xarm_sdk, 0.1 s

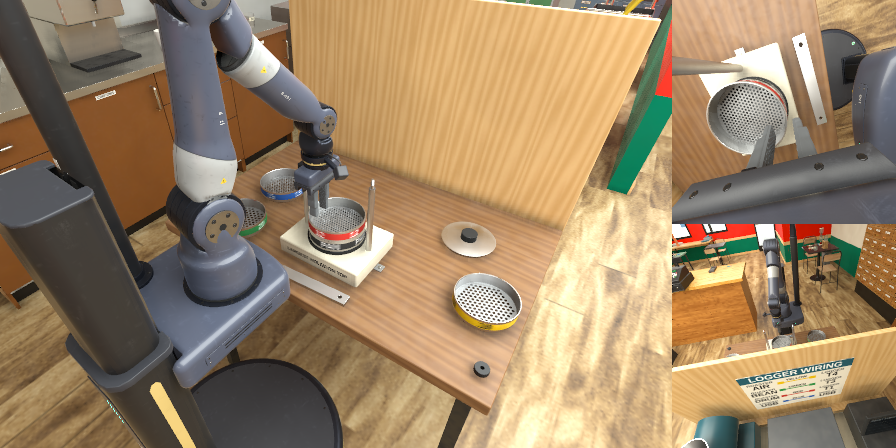R 322 -48 186, 0 0 -100, -100 -4 0, 27. Base. Camera -257 -542 758, 61 47 -63, 60 -80 -1
arm.set_servo_cartesian([322.5, -48.1, 186.5, 180.0, 0.0, -88.0])
arm.set_gripper_position(210)
base.move(0.0, 0.0, 0.0)

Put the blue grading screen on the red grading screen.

arm.set_servo_cartesian([328.8, -32.9, 246.3, 180.0, 0.0, -88.0])
arm.set_gripper_position(187)
base.move(0.1, -0.2, 0.0)
